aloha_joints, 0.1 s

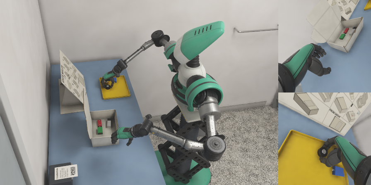R joints 73 87 -95 106 45 -41 63, 464 -446 868, 1 0 -100, 95 -31 1, 31, tips 15 26 124, 24 74 125, 6 70 124, -10 40 60, -21 40 54. L joints 34 75 -33 119 76 -48 3, 480 235 1001, 14 -10 -99, -81 56 -17, 52, tips 15 -13 124, 21 -80 125, 4 -80 125, -13 -81 121, -28 -83 109. Torso joints 301. Base. Camera 659 1248 2150, -20 -76 -62, -97 23 3
[0.599, 1.305, -0.579, 2.082, 1.321, -0.838, 0.050, 0.54, 0.015, -0.013, 0.124, 0.021, -0.080, 0.125, 0.004, -0.080, 0.125, -0.013, -0.081, 0.121, -0.028, -0.083, 0.109, 1.267, 1.511, -1.654, 1.855, 0.778, -0.713, 1.092, 0.32, 0.015, 0.026, 0.124, 0.024, 0.074, 0.125, 0.006, 0.070, 0.124, -0.010, 0.040, 0.060, -0.021, 0.040, 0.054, 0.301, 0.000, 0.000, 0.000]

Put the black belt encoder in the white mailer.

[0.598, 1.306, -0.578, 2.083, 1.323, -0.838, 0.050, 0.54, 0.015, -0.013, 0.124, 0.021, -0.080, 0.125, 0.004, -0.080, 0.125, -0.013, -0.081, 0.121, -0.028, -0.083, 0.109, 1.281, 1.531, -1.636, 1.877, 0.811, -0.737, 1.060, 0.17, 0.018, 0.057, 0.112, 0.022, 0.054, 0.120, 0.006, 0.056, 0.119, -0.010, 0.040, 0.058, -0.021, 0.040, 0.052, 0.301, 0.000, 0.000, 0.000]
